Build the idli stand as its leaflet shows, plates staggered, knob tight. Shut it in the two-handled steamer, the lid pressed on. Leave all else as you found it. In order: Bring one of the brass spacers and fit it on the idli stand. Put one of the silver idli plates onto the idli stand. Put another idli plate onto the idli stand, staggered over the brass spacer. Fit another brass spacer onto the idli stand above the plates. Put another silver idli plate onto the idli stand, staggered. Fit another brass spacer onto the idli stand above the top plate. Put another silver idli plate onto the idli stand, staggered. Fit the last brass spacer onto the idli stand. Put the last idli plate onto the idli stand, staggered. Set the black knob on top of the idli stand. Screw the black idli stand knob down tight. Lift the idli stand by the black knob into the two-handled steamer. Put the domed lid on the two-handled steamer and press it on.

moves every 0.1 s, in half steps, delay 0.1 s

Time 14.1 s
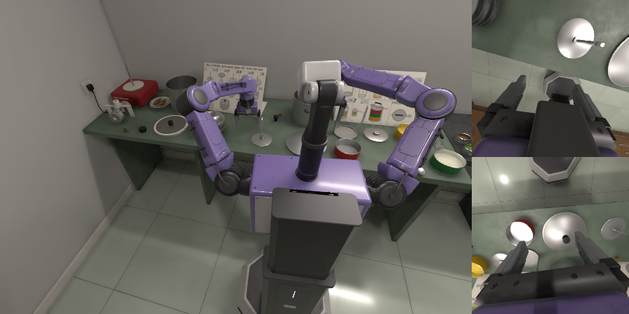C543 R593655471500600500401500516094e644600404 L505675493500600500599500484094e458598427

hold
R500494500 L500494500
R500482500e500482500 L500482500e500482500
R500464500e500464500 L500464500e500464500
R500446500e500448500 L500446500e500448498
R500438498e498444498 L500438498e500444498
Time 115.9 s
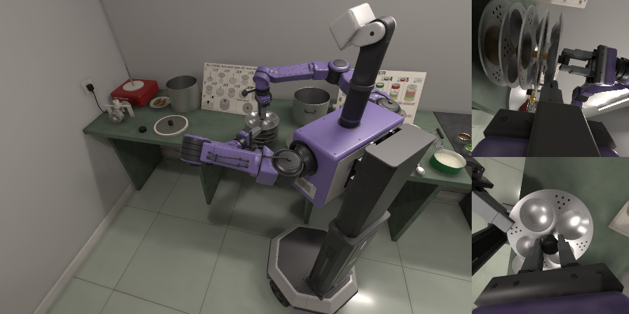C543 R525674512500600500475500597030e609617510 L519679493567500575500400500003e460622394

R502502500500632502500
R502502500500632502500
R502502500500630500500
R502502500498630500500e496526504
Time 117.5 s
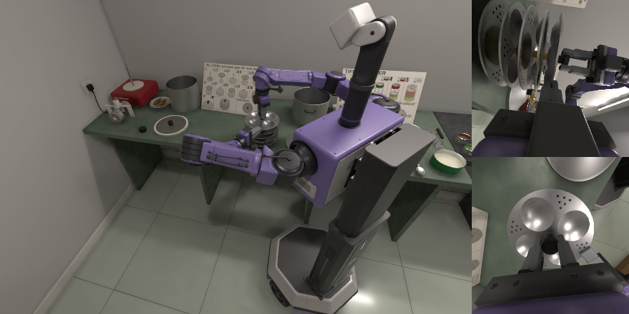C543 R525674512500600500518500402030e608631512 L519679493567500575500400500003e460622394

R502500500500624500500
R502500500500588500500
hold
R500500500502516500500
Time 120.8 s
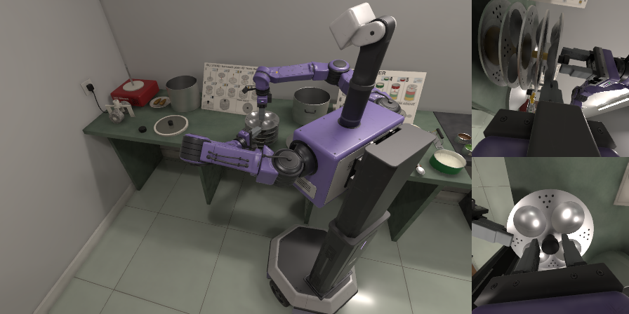C543 R525674512500600500501500600044e609618511 L519679493567500575500400500003e460622394

R500498500500364500500
R500498500500364500500
R500500500500364500500
R500500500500364500500
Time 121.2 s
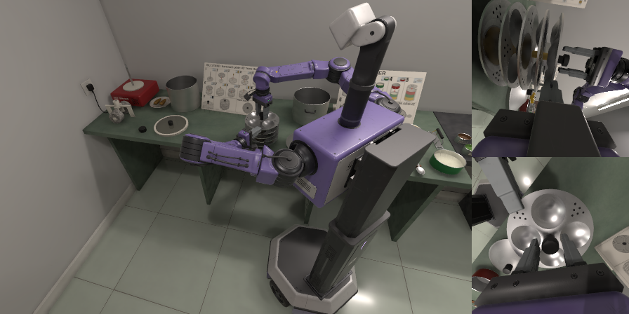C543 R525674512500600500428500570044e609615510 L519679493567500575500400500003e460622394

R502500498500364500500
R500498500500364500500
R500498500500368500500
R500500500500388500500
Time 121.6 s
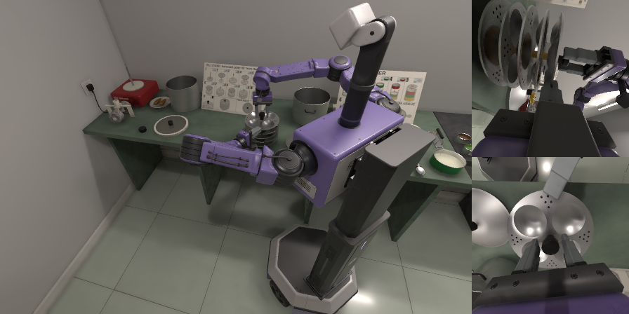C543 R525674512500600500400500497044e609613509 L519679493567500575500400500003e460622394

R500500500500412500500
R502500500500448500500
R502500500500474500460
R500500500500492500460
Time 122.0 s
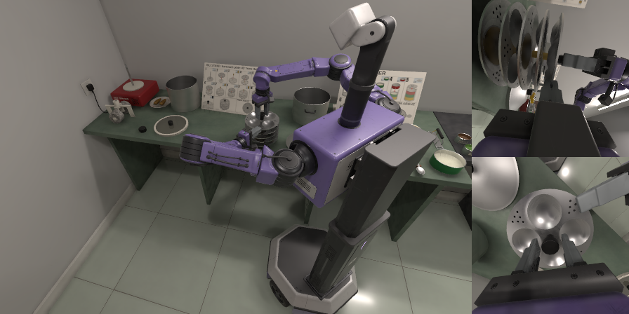C543 R525674512500600500418500443044e608611509 L519679493567500575500400500003e460622394

R500502500500506500469
R500502500500544500500e500514504
R500502500500586500500
R500502500500618500500
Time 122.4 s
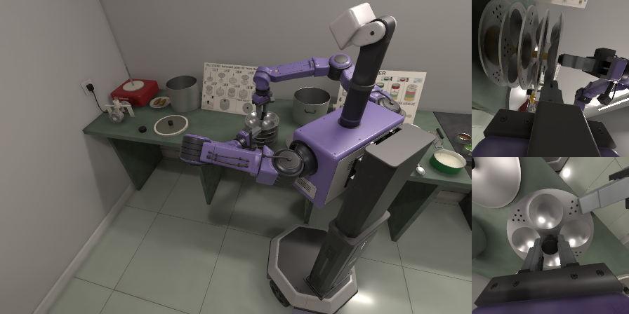C543 R525674512500600500416500446030e608612509 L519679493567500575500400500003e460622394

R500502500500628500500
R500502500500632500500
R500502500500632500500
R500502500500632500500
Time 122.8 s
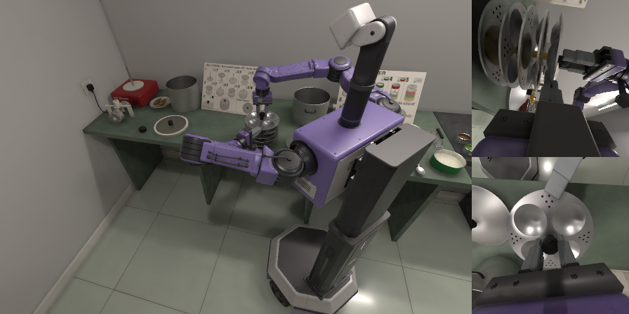C543 R525674512500600500401500514030e608614510 L519679493567500575500400500003e460622394

R500502500500632500500
R500502500500632500500
R500502500500632500500
R500502500500630502500
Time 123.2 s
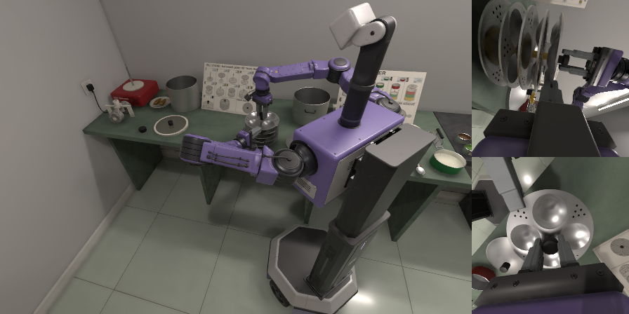C543 R525674512500600500440500580030e608616510 L519679493567500575500400500003e460622394

R500502500500630502500
R500502500500632502500
R500502500500632500500e502524504
R500502500500632500500
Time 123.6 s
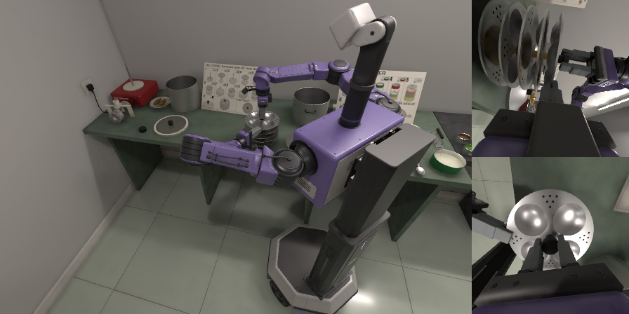C543 R525674512500600500513500599030e609618511 L519679493567500575500400500003e460622394

R500502500500632500500
R500502500500632500500
R500502500500630500500
R500502500500630500500
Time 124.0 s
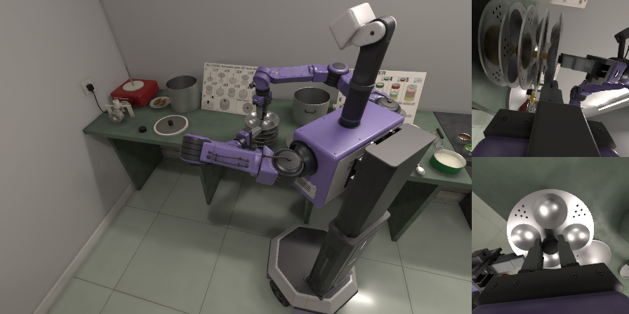C543 R525674512500600500579500561030e609622511 L519679493567500575500400500003e460622394

R500502500500630500500
R500502500500632500500
R500502500500632502500
R500502500500632502500
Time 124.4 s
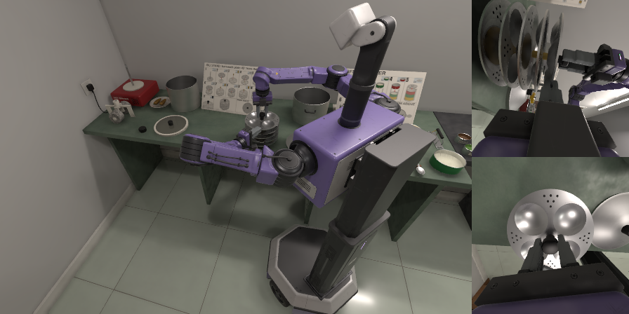C543 R525674512500600500599500489030e608625511 L519679493567500575500400500003e460622394

R500502500500632502500
R500502500500632502500
R500502500500632500500e498532502
R502502500500630500500
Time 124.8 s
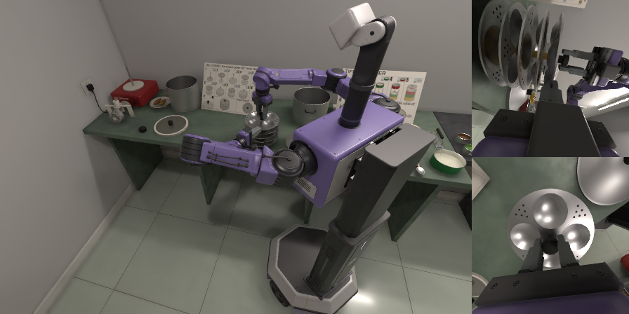C543 R525674512500600500563500422030e608628512 L519679493567500575500400500003e460622394

R502502500500630500500
R500500500500630500500
R500500500500624500500
R500500500500588500500
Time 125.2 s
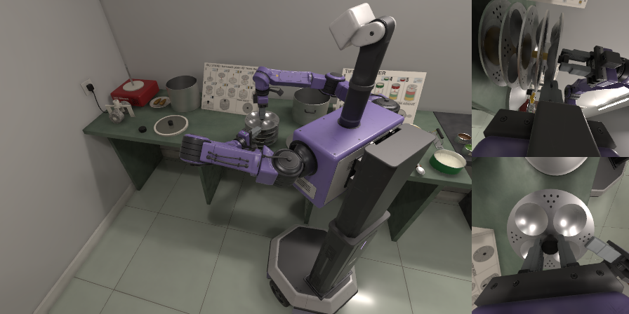C543 R525674512500600500490500400030e607633511 L519679493567500575500400500003e460622394

R502500500500548500500
hold
hold
hold
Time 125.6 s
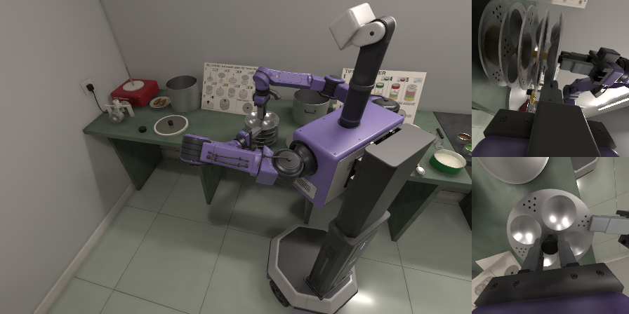C543 R525674512500600500453500412030e607635511 L519679493567500575500400500003e460622394

R502500500500500500514
hold
hold
hold
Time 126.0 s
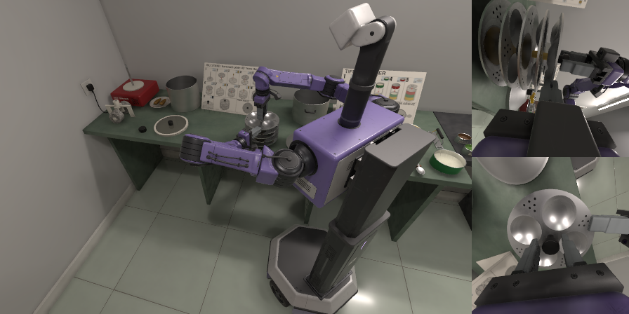C543 R525674512500600500452500412044e607635511 L519679493567500575500400500003e460622394

R498500500500492500500
R500498500500454500500
R500498500500412500500
R500498500500380500500
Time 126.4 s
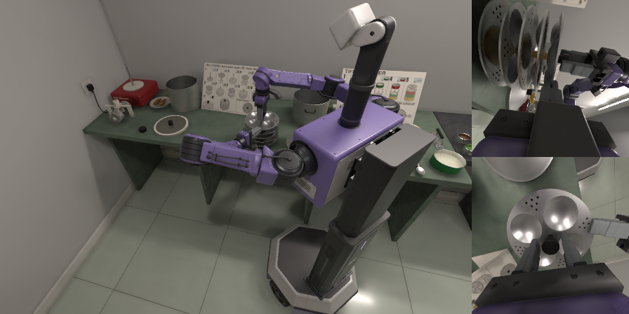C543 R525674512501600500465500406044e607635511 L519679493567500575500400500003e460622394

R500500498500368502500
R500500500500364502500
R500500500500364500500
R500498500502364500500
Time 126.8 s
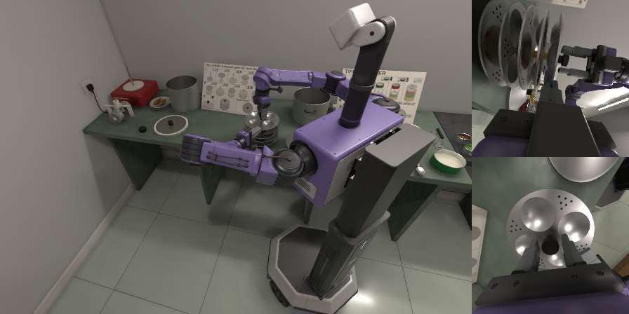C543 R525674512500600500531500405044e608631512 L519679493567500575500400500003e460622394

R500500498500366500500
R500498498500364500500
R500500500500364500500
R500500500500364500500
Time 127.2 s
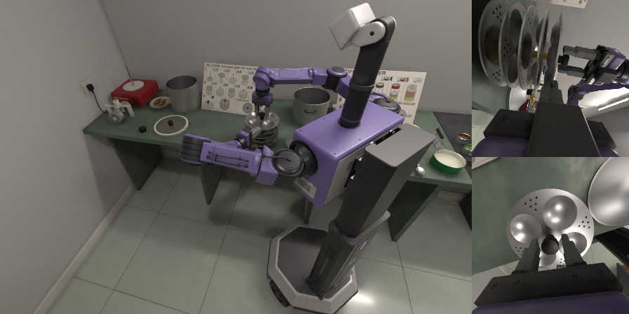C543 R525674512500600500594500466044e608626512 L519679493567500575500400500003e460622394

R500500500500366500500
R500498500500366500500e504484498
R500498500500364500500
R500500500500364500500
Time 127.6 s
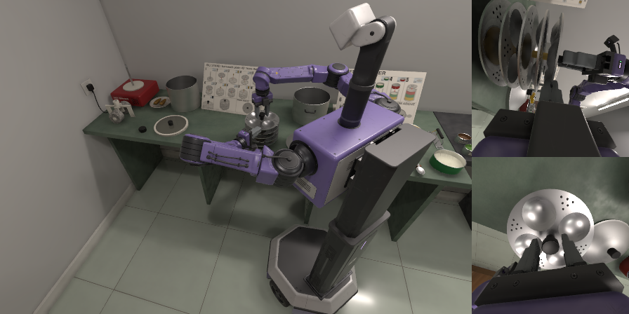C543 R525674512500600500590500543044e609622511 L519679493567500575500400500003e460622394

R500500498500364500500
R500498500500364500500
R502500498500364500500
R500498500500364500500
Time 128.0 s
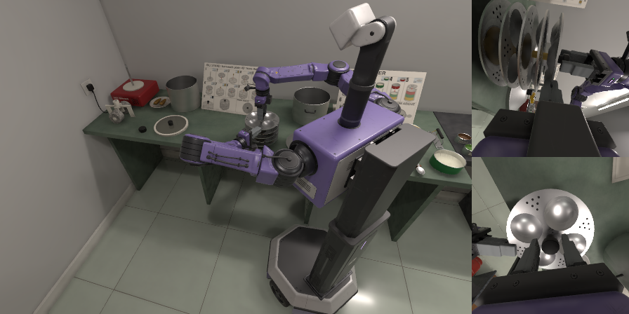C543 R525674512500600500540500592044e609619511 L519679493567500575500400500003e460622394

R500500500500366500500
R500498500500366500500
R500500500500364500500
R500500500500364500500e500492498
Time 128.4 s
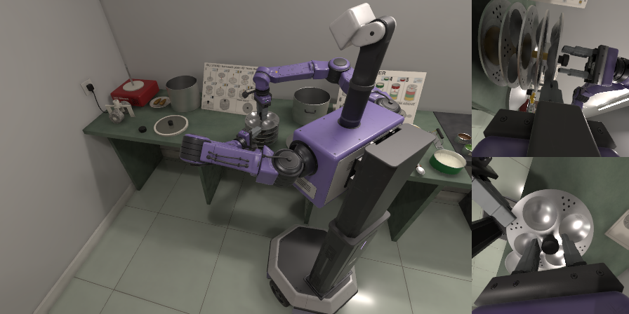C543 R525674512500600500453500588044e609616510 L519679493567500575500400500003e460622394

R500500500500364500500
R502500500500364500500
R502500500500364500500
R500498500500364500500
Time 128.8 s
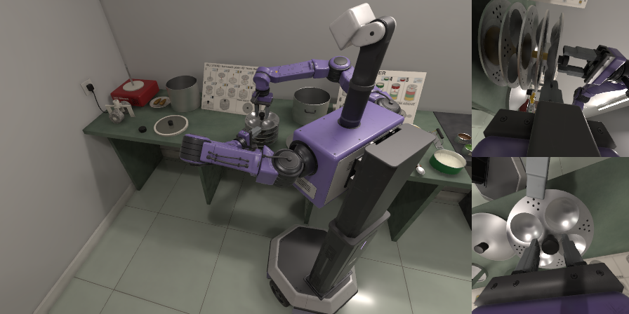C543 R525674512500600500404500527044e609614510 L519679493567500575500400500003e460622394

R500498500500368500500
R500500500500388500500
R500500500500412500500
R500500500500448498500
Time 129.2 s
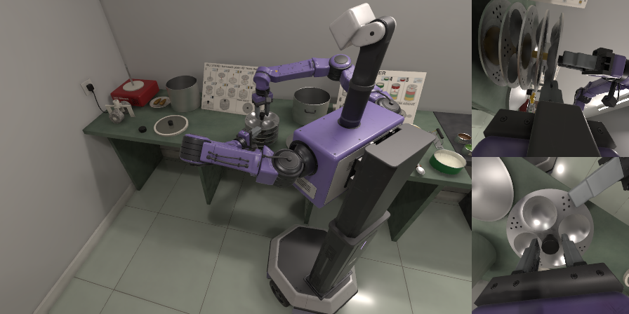C543 R525674512500600500411500455044e609612509 L519679493567500575500400500003e460622394

R500500500500474500460
R500500498500492500460
R502502498500506500469
R502502498500544500500
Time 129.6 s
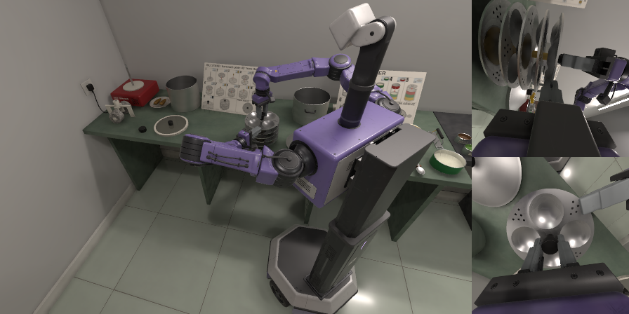C543 R525674512500600500420500441030e608612509 L519679493567500575500400500003e460622394

R502502498500586500500
R502502498500618500500e501518506
R500502498500630500500
R500502498500632500500
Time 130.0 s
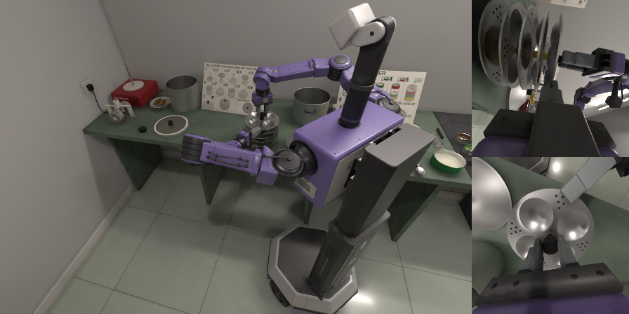C543 R525674512500600501403500475030e608612509 L519679493567500575500400500003e460622394

R500502498498632500500
R500502498498632502500
R500502498500632502500
R500502498500632500500
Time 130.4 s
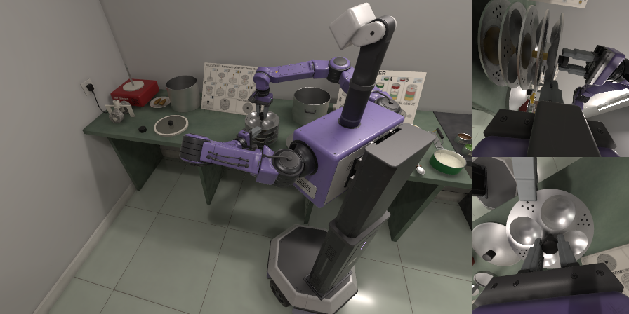C543 R525674512500600500419500559030e609615510 L520679493567500575500400500003e460622394

R500502500500632500500
R500502500500632500500
R500502500500632500500
R500502500500632500500
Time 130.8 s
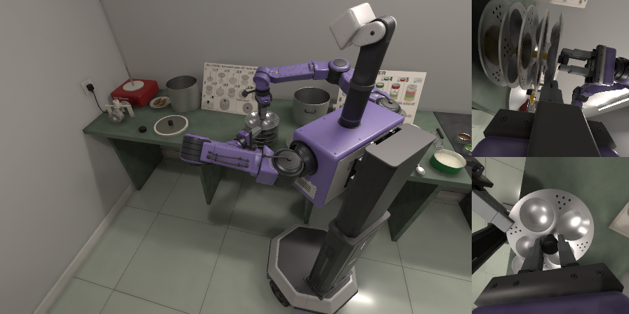C543 R525674512500600500484500599030e609617510 L519679493567500575500400500003e460622394

R500502500500632500500
R500502500500632500500
R500502500500632500500e502526504
R500502500500632500500
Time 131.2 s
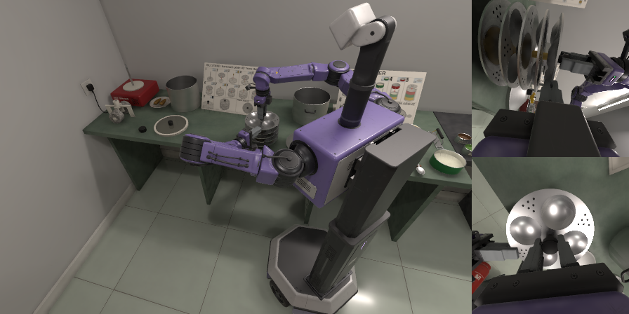C543 R525674512500600500558500582030e609619511 L519679493567500575500400500003e460622394

R500502500500632500500
R500502500500632500500
R500502500500632500500
R500502500500630500500
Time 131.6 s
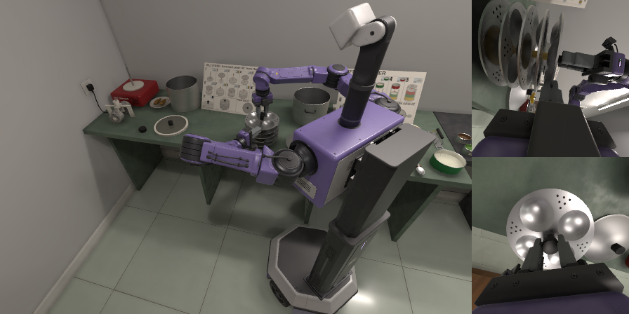C543 R525674512500600500599500517030e609623511 L519679493567500575500400500003e460622394

R500502500500630500500
R500502500500630500500
R502502500500632500500
R502502500500632500500
